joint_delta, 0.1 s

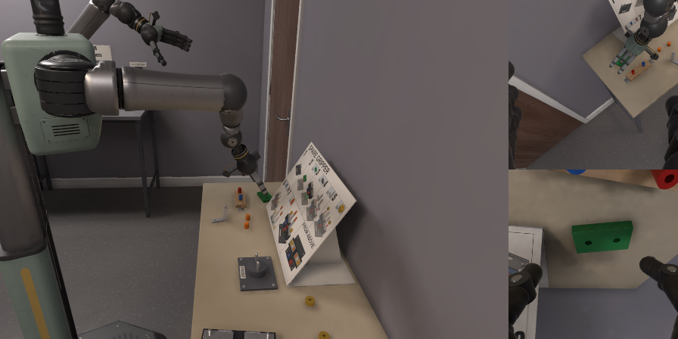R joints 87 7 -117 78 -55 -26 77, 653 -18 74, 49 -3 -87, 11 99 3, 87, tips 0 -56 145, 23 103 129, 0 49 147, -23 103 129. L joints -35 84 84 131 -71 27 165, 449 309 527, 61 -56 -56, -79 -48 -38, 126, tips 0 76 145, 23 -74 147, 0 -74 147, -23 -74 147. Torso joints 859. Camera 77 -1025 657, 44 80 -41, 88 -47 3

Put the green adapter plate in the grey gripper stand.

R464453489379538530440498t500503499i500500500m500502500r500500500 L500500500501501500501500
